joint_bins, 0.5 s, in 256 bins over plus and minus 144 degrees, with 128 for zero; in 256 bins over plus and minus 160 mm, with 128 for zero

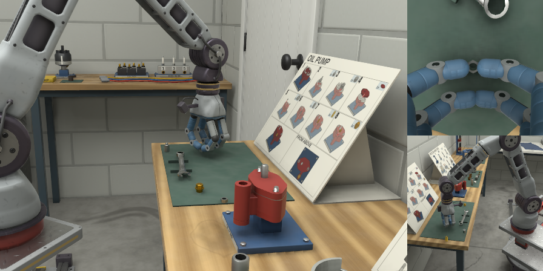R joints 32 22 110 0 48 -98, 745 -266 15, 0 0 -100, 40 92 0, 7, tips 19 -13 131, 18 10 131, -18 6 130, -18 -6 129. Torso joints 231. Camera -215 -723 343, 87 42 -26, 44 -90 2

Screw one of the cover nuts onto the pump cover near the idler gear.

136 117 135 127 122 122 0 128 128 128 128 128 128 128 128 128 128 128 128 128
